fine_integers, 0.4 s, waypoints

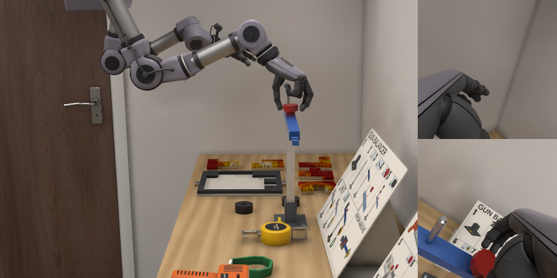R 571 -289 340, 0 0 -100, 99 -11 0, 44, tips 15 17 124, 23 76 125, 5 76 126, -11 40 64, -27 38 58. L 465 261 414, 81 -14 -58, -31 -92 -22, 96, tips 15 12 123, 26 -105 124, 5 -106 125, -16 -106 122, -40 -102 103. Base. Camera 479 -2003 650, -8 97 -23, 100 7 -3
57086,-28892,34043,23331,20996,-65,4442,1498,1679,12432,2312,7607,12525,500,7634,12569,-1134,4002,6421,-2708,3764,5815,46457,26053,41395,-26828,5951,-14214,9600,1502,1200,12308,2592,-10543,12443,500,-10619,12530,-1612,-10641,12165,-3973,-10203,10318,0,0,0

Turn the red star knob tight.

56923,-28835,34013,13194,28524,97,4439,1522,1685,12433,2273,7549,12522,500,7618,12567,-1139,3999,6585,-2714,3785,5938,46462,26073,41396,-26815,5936,-14209,9600,1500,1196,12309,2592,-10540,12445,500,-10616,12531,-1612,-10641,12165,-3972,-10203,10318,-3,7,0
